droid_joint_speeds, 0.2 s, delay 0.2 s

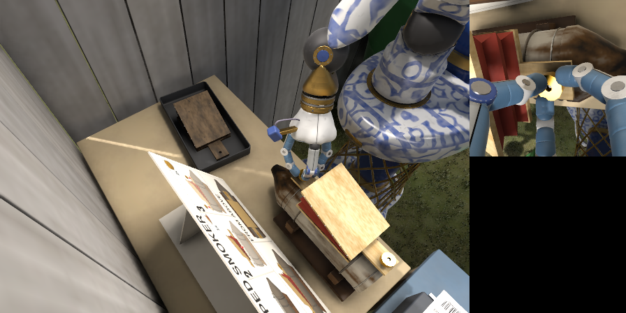R joints -28 15 -31 134 59 33 72, 434 77 160, 23 33 -91, -52 -75 -41, 15, tips 0 -9 143, 16 7 146, -17 7 146. Torso joints 543. Base. Camera 731 279 719, -29 -47 -83, -85 53 -1

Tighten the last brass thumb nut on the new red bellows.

[0.09, 0.00, 0.06, 0.00, 0.04, 0.02, -0.11, 0.99, 0.000, -0.045, 0.020, 0.086, 0.044, 0.045, -0.100, 0.044, 0.050, 0.000, 0.000, 0.000, 0.00]
